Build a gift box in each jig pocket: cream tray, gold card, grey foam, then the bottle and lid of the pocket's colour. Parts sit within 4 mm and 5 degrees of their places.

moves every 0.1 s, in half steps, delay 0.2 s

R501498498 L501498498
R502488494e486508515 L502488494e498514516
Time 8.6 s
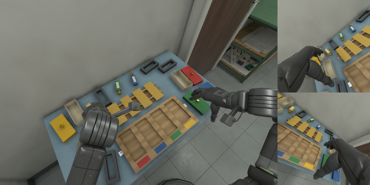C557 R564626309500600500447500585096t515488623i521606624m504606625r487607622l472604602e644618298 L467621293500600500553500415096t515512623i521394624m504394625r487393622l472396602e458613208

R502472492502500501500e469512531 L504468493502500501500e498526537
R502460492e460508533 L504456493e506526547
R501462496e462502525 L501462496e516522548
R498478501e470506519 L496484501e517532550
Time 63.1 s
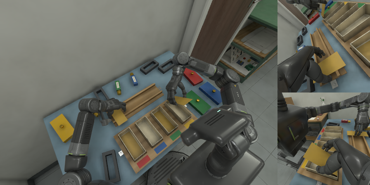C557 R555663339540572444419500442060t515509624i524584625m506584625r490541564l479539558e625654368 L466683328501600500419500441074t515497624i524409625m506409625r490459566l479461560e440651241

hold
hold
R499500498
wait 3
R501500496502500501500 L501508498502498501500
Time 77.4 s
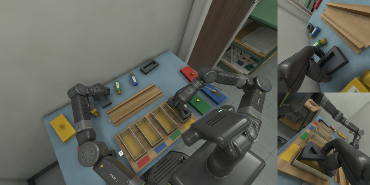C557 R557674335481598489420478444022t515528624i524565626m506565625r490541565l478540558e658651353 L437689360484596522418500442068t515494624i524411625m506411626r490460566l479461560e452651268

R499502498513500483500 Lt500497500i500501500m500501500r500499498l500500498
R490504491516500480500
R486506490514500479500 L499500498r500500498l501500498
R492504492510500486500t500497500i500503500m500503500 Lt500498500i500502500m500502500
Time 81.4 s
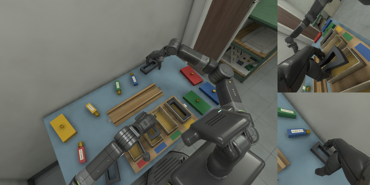C557 R523674417500600500419500559077t515500625i524593625m506593625r490541566l479539559e610644369 L510669305497595533421518442043t515482624i524424625m506424625r490460564l478461559e437644223

R487540534502516501500
R494532515
R499516504
R501504498
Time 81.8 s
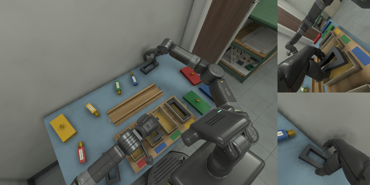C557 R518681429500600500431500572077t515500625i524593625m506593625r490541566l479539559e599645368 L512670303499594533421519442043t515482624i524424625m506424625r490460564l478461559e437645223

hold
hold
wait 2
L502498501
hold
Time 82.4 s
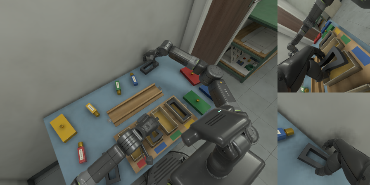C557 R517683429500600500431500573077t515500625i524593625m506593625r490541566l479539559e599646368 L512670303499594533421519442043t515482624i524424625m506424625r490460564l478461559e437645223

L502500501
hold
hold
R503504497 L501502496
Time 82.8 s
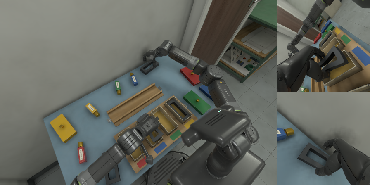C557 R517683429500600500431500573077t515500625i524593625m506593625r490541566l479539559e599646368 L512670304498594533421519442043t515482624i524424625m506424625r490460564l478461559e437645223

R505510497500502500500 L499508496
R504518499 L499512496
R502520499t500502500i500496500m500497500 L499514496
R501518498t500505500i500494500m500495500 L501516496499502502500
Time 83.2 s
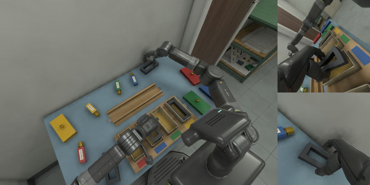C557 R518685429500600500432500573077t515500625i524593625m506593625r490541566l479539559e600647368 L512672303498594533421519442043t515482624i524424625m506424625r490460564l478461559e437645223

R501512498t500507500i500492500m500493500 L501518496
Rt500511500i500490500m500489500 L496512493
Rt500511500i500494500m500490500 L488504490
Rt500504500i500495500m500495500 L493502494493498509500
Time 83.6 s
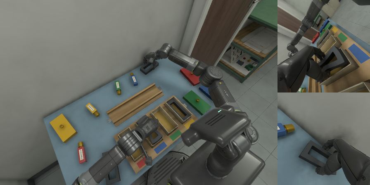C557 R518689429500600500432500573065t515506625i524585625m506587625r490541566l479539559e600649369 L512675303498595532420518442043t515482624i524424625m506424625r490460564l478461559e437647222

Rt500503500i500497500m500497500 L504502501487500517500e502474546
Rt500500499i500499500 L512502508485500523500
Rt500502500i500499500m500498500r500500499l500500499 L514504508486500521500
R502496499t500502500i500498500m500498500r500500498l500501498 L509502505492500512500t500503500i500497500m500497500r500500501
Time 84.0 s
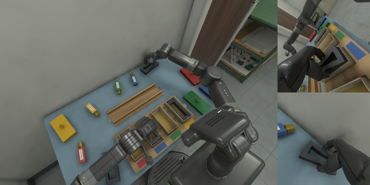C557 R518689429500600500432500573050t515513625i524579625m506579625r490541566l479539559e600649369 L511676302491596527419509441043t515482624i524424625m506424625r490460564l478461559e437645224

Lt499510500i500490500m500490500
Rt500502500i500498500m500498500r500500498 Lt500514500i500487500m500487500r500500501l500500501
Rt500502500i500498500m500498500l500500499 Li500488500m500489500r500500501
Lt500507500i500491500
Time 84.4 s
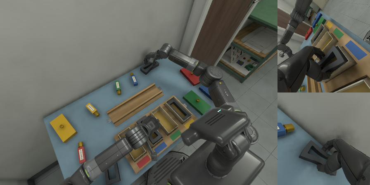C557 R518689429500600500432500573047t515515624i524577625m506577625r490541564l479540558e600649369 L512677303483596522419499441055t515488625i524419626m506417625r490460565l478461559e438641233

Rm500498500 Li500498500m500498500
Rt500501500i500499500 Lt500501500l501500500
Rr500500501l500500501
Rt500501500
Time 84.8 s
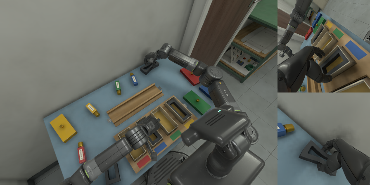C557 R518689430500600500432500573044t515516624i524576625m506575625r490541563l479540557e600649369 L512677303483596522419500441073t515497624i524409626m506410625r490460566l478461560e438641233

Ri500499500m500499500
hold
Rt500501500r500500501
R501496498 L501496496
R501486498 L496488493498500499500
R501472496t500501500i500499500m500499500 L485482486498502499500t500502500i500498500m500497500
R502448492500498500500l501500501 L463480467497508497500
R502430484500494500500e501464498 L444482449493512494500t500502500m500498500
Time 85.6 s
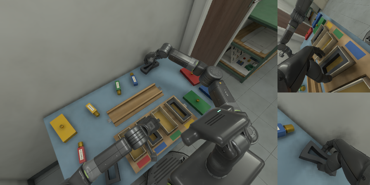C557 R518687430500600500432500573042t515517624i524574625m506574625r490541564l478540558e600649369 L511676302484596521419499441073t515497624i524409626m506409625r490460566l479461560e438641232

R504418464502486501500t500501500 L425488434489514493500
R508424440502478501500 L416494427488516492500
R514448421501472502500 L413498424487518494500
R515470407503466505500t500501500m500499500 L413498426487518494500
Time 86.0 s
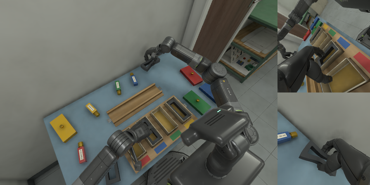C557 R518673424500600501427499568041t515518625i524574625m506573626r490541565l479540559e602642369 L499673291489598518414500449077t515499624i524407626m506407625r490460566l479461560e438644215

R515490402503464505500i500499500 L413498426485516494500
R515496400501462504500e555510496 L413500426485516494500
R515500400499462504500t500501500 L418506430487516496500
R515498400501462504500 L423514433486516498500
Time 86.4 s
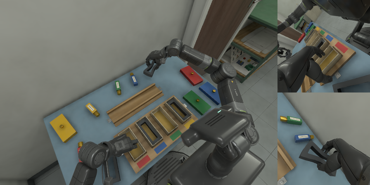C557 R521668405496600503413495549040t515518625i524573625m506572626r490541565l479540559e614643369 L480673275496599510409501460077t515499624i524407626m506407625r490460566l479461560e442647194

R515500400501462504500 L436528445488514499500
R515500402499464504500t500501500m500499500 L453540460490510499500
R515500400499464504500 L473542476
R515500402499464504500i500499500e526506495 L491532489
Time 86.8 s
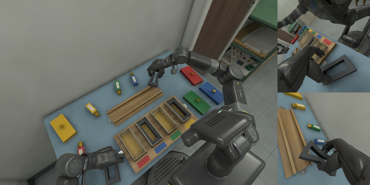C557 R524667384492600503403492523039t515518625i524573625m506572626r490541565l479540559e624645368 L466677261500600503405501470077t515499624i524407626m506407625r490460566l479461560e447648183

R517500401498462506500t500502500e522504494 L499516498
R516498403498462506500e518506495
R515498402498462506500i500499500m500499500 L502498501500500500500
R515500402497462503500
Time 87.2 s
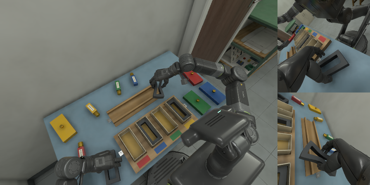C557 R527668364489599501401489496037t515519625i524572625m506571626r490541565l479540559e630647366 L463683259500600501404500471077t515499624i524407626m506407625r490460566l479461560e448649181

R515500402497462503500
R515498402496464505500t500501500i500499500m500499500
R514498404496464505500
R515498409497466503500e486502505
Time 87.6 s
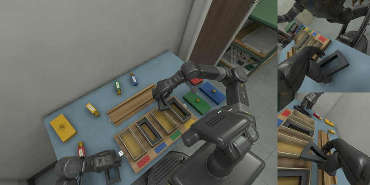C557 R530668343486599496406485470036t515520625i524571625m506571626r490541565l479540559e632649366 L463683259500600501404500471077t515499624i524407626m506407625r490460566l479461560e448648181

R513502416497468503500t500502500i500499500m500499500e484502504
R511504428497472503500e482506503
R508506450497480503500e487508503 L502498499
R506510471499490502500i500499500m500498499
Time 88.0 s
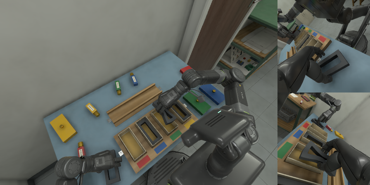C557 R533668324485598491416482448034t516521625i524570625m506570626r490541565l479540559e629650367 L463683259500600501404500471077t515499624i524407626m506407625r490460566l479461560e448649181

R504506487500496500500t499501499
Ri500499500
Rt500501500
hold
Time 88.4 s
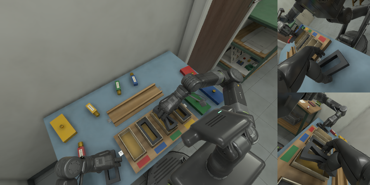C557 R534670318485598489420481442032t515522624i524570625m506568625r490541565l479540559e627651367 L463683259500600501404500471077t515499624i524407626m506407625r490460566l479461560e448648181

hold
R502498499
R502502499 L502500501
R502508501498498499500t500501500 L504506501
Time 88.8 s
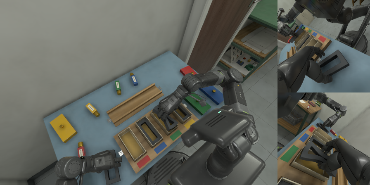C557 R534670318485598489420481442032t515522625i524569625m506568625r490541565l479540559e627651367 L463683259500600501404500471077t515499624i524407626m506407625r490460566l479461560e448648181

R503512503494498498500i500499500 L504514501
R503512503 L504520501498500501500
R501514502496500501500 L502518499t500495500i500504500m500505500
R502518501m500499500 L502514499500500500500
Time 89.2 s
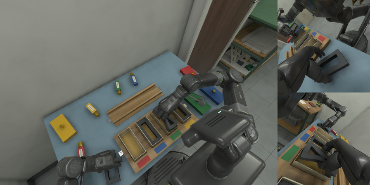C557 R534672319486598487421481442031t515523625i524569625m506568625r490541565l479540559e627652367 L463686259500600500404500471077t515499624i524407626m506407625r490460566l479461560e448649181

R506516502 L502508499t500491500i500508500m500510500
R513508506 Lt500489500i500511500m500511500
R511502505505500495500 Lt500499500i500499500m500501500
R502502501510500486500t500501499 Lt500498500i500500499m500501500r500500499l500500499
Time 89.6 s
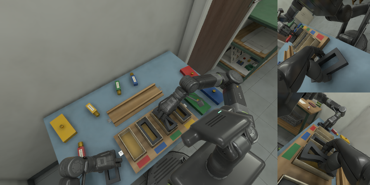C557 R534675319485598485421480442030t515523625i524568625m506568625r490541565l479540559e629655367 L463689259500600500404500471062t515492625i524414626m506415625r490460566l479461560e448649181

R493504494514500479500 Lt500497500i500501500m500501500r500500498l500500498
R490506491517500478500t500501500 Lt500496500r500500497
R492506492513500485500t500499500i500501500m500501500 Li500502500l500500498
Rt500491501i500510501m500510501r500500501 Lt500498500i500501500m500502500
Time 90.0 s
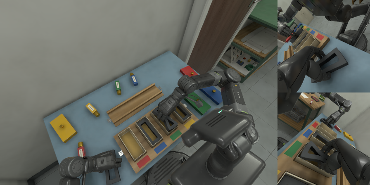C557 R535677319496600493419493441030t515523624i524568625m506568625r490541565l479540559e625652368 L463689259500600500404500471055t515487625i524417625m506418625r490460565l479461558e448649181

Rt500483501i500518501m500519501l500499501 Li500501500
R504496501500500500500t500483500i500519500m500520500 Lt500498500m500502500
Ri500512499 Lt500498500i500502500m500502500
Rt500495499
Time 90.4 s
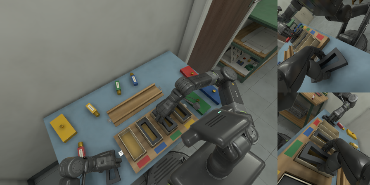C557 R534677319501600497419499441056t515511625i524582626m506582626r490540565l479539559e619650369 L463689259500600500404500471051t515485625i524419626m506420625r490460563l479461557e448649181

Lt500498500i500502500m500502500
Lt500498500i500502500
Lt500498500m500502500
Lt500498500i500502500
Lm500502500
hold
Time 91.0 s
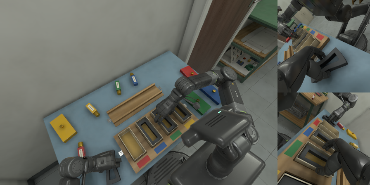C557 R534677319501600497419499441072t515504624i524590625m506591625r490540566l479539560e619650369 L463689259500600500404500471045t515483625i524422626m506423625r490460563l479461557e448649181

Li500501500l500500501
Lt500499500i500501500m500501500r500500501
hold
R504500499 Li500501500m500501500
Lt500499500
L504496501m500501500
R502498501 Li500501500r500500501
Lt500499500m500501500l501500501
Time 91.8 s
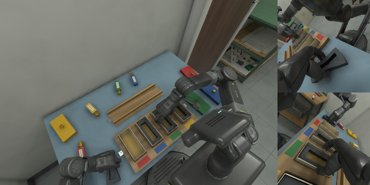C557 R534678319501600497419499441072t515504624i524590625m506591625r490540566l479539560e619650368 L463689259500600500404500471042t515482625i524424626m506425625r490460564l478461558e448649181

R502496501 L502496499
R498490506 L502488499t500498500i500501500m500501500
R493482517501502502500t500504500i500497500m500497500 L502476499
R481480538505504504500t500510500i500492500m500492500 L503454503m500501500
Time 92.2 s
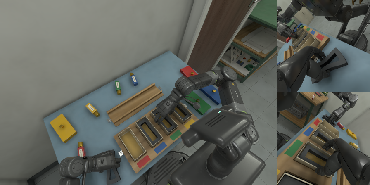C557 R534677319501600497419499441072t515504624i524590625m506591625r490540566l479539560e619650368 L464688259500600500404500471041t515481625i523425626m506426626r490460565l479461559e448649181

R466482563507508504500t500513500i500488500m500488500e489488501 L508434508501498498500i500501500m500501500
R457490581507510504500t500501500i500493500m500492500e483492502 L523424521501492496500
R449494594509510507500t500502500i500499500m500499500r500500499l500501499e479496502 L538426535502486492500t500498500i500501500m500501500e485490533
R449498596511510507500i500498500m500498500r500500501l500501500 L555446550503482490500
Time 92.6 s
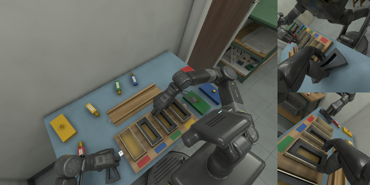C557 R528674329499600500417499445052t515514624i524580625m506581625r490540566l479539560e618648369 L465678261501600500405501469039t515480625i523426626m506427626r490460565l479461559e447648182

R448496598513510506500t500504500i500496500m500496500 L565464564505478489500i500501500m500501500
R449498596511510505500t500504500l500500501 L571484567506476487500m500502500
R446498597511512505500i500499500m500499500r500500499l500500499 L569496567508474486500i500501500
R446500597511512505500t500501500i500499500m500499500r499500500l500499500e459494499 L563502559508476488500t500498500i500501500
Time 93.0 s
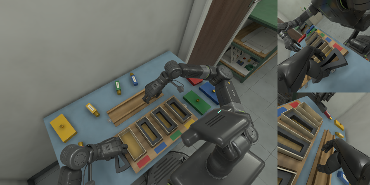C557 R516673350495600507413500451047t515515624i524577625m506577625r490540566l479540559e612648369 L476668272507600503410508457037t515479625i523427626m506428626r490460565l479461559e443647190

R447498595513510506500t500502500i500498500m500498500r500500499e455490498 L553504550507480489500i500502500
R446496597512510508500r500500498l500500499e449492496 L538508533506488493500m500501500
R447498595511510505500t500501500i500501500m500501500r500500501l501500500 L524510519505492497500m500502500
R447500593511512505500i500501500m500501500r500500501 L512504510502496499500t500498500i500501500
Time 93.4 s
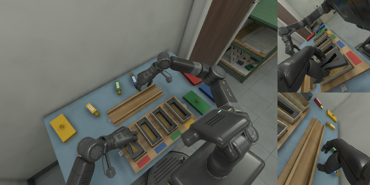C557 R504674371493599515409500458043t515517624i524575625m506575625r490540566l478539559e603647369 L488668285514599509419517444034t515477625i523428626m506429626r490460565l479461559e441647198

R451506588513510506500l500500501 Li500501500
R458518576511508505500 Lm500501499
R466528561510508503500 Lt499498499i500502499m500502499
R480530536 Li500502500
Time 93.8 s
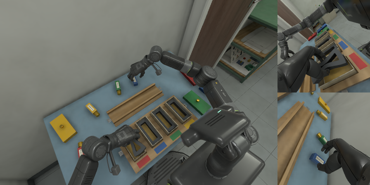C557 R493675391491597523407500464043t515518624i524576625m506576625r490540566l479539560e591646367 L490670287515598511421519442031t516476625i523429626m506431626r490460565l479461559e440648199

R492526514 L502498499m500501500
R499514504501500502500 Lt500499500
hold
R502498499
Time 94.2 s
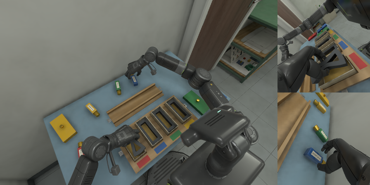C557 R488681398491596526406500467043t515518624i524576625m506576625r490540566l478539560e584649365 L490670287515598511421519442028t515475624i523431626m506432625r490460565l479461559e440648199

hold
R502500499 L502500499
R503504497 L501504498m500501500
R503512497 L501510498502502499500
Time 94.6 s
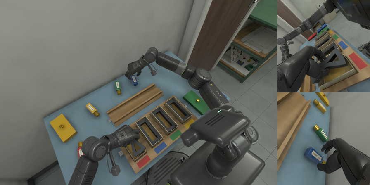C557 R488681398491596526406500467043t515518624i524576625m506576625r490540566l478539560e584649365 L490670287515598511421519442028t515475624i523431626m506432625r490460565l479461559e440648199

R503520497500502500500e504506501 L501514498
R502524499t500502500i500497500m500497500 L501514498501502498500
R502520499t500508500i500491500m500491500 L501516498t500499500
R502514501t500503500i500497500m500497500 L501518498
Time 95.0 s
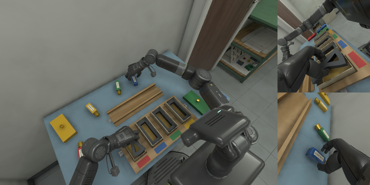C557 R488685397491596526405500468043t515518624i524576625m506576625r490540566l478539560e585650365 L490672286516598512420520443028t515475624i523431626m506433625r490460565l479461559e441648198

R504504501t500503500i500499500m500499500r500500499l501500499 L495512495
Ri500497500m500498500r499500500l501500500 L492504492499500502500i500501500
Rt500504500i500495500m500495500r499500500 L497502495495500511500
R502498499t500504500i500494500m500495500r500500501 L506502502488500520500e490486535
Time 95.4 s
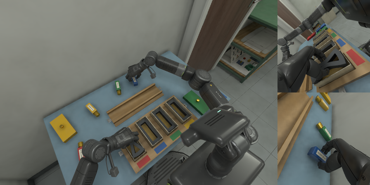C557 R489688397491596526405500468033t515523624i524571626m506571625r490540566l479539559e585652365 L489676286517598512420520443027t515474624i523431626m506433625r490460565l479461559e441649196

Rt500502500i500499500m500499500 L512504508484500520500t500499500m500501500
Rt500503499i500499499m500500499r500500498l500500499 L514506508486500519500
Rl500500498 L511504505492500512500t500505500i501495500m500495500
Rr500500497 Lt500515501i501485501m500484501r500500501l500500501
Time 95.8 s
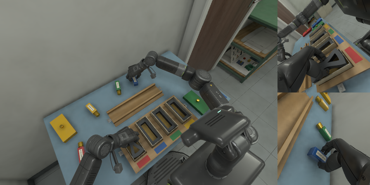C557 R489688397491596526405500468030t515523625i524568626m506568626r490540566l479539560e585652365 L489677286505600503419506442027t515474624i523432626m506433625r490460565l479461559e440647201

Rm500499500l500501498 Lt500521500i500480500m500478500
Lt500517499i500484499
hold
Lt500504500m500497500
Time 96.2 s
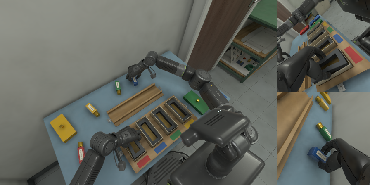C557 R489688397491596526405500468030t515524624i524568625m506569625r490540563l478540557e585652365 L489677286501600501418501442061t515491625i524415626m506415626r490460566l479461559e439647205

hold
hold
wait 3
Rt501507499i499496500m500497499r500501499 L494490498500502500500
Rt502513498i499494499m500494498r500501498l501500498 L483482495t500499500i500504500m500503500
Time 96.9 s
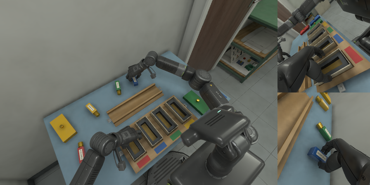C557 R489688397491596526405500468030t515524624i524568625m506569625r490540563l478540557e585652365 L489677286501600501418501442073t515497625i524410625m506410626r490460566l479461559e439647205

Rt502517496i499491498m500492497r500500497 L455478492500504500500t500493500i500509500m500508500
R502496499r500500497l501501498 L427482488500508500500t500490500i500513500m500512500
R502486499t501517495i499490497m500491497r500500497l500501498 L405490484498510501500t500490500i500506500m500511500
R501472496l500500498 L395494481499512502500t500491500i500505500m500505500
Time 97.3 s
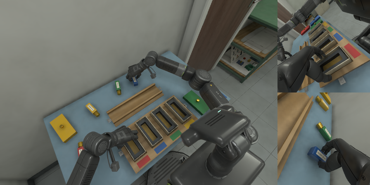C557 R489688397491596526405500468027t516525624i524567626m506568625r490541561l479540555e585652365 L482674285501600501417502444063t515493625i524416625m506415626r490460566l479461559e439647203

R503450490r500501497l500500498 L391496480499512502500t500497500i500503500m500503500
R507432481500498500500 L389498480499512502500t500497500e500498500
R513426460500496500500 L391498482499512502500m500503499e497496510
R518432436500494500500r499501499l500501499 L391498482499512502500t501492499i499504500m500504499r500500498l500500499e495496519
